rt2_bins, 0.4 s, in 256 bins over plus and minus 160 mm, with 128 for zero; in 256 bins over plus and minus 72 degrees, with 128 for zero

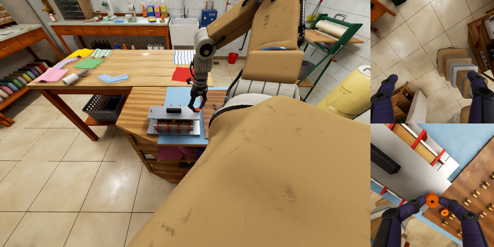R 239 -514 115, 0 0 -100, -41 -91 0, 21, tips 0 -19 145, 0 19 146. L 330 335 340, 0 0 -100, 0 -100 0, 126, tips 0 75 146, 0 -74 147. Base. Head -60 50. Camera 54 -68 566, 32 -55 -77, -87 -50 0

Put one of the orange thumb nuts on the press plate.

0 128 128 122 128 128 128 242 128 128 128 128 128 128 128 128 128 128 128 128 0 128 128 128 128 128 128 128 128 128 128 128
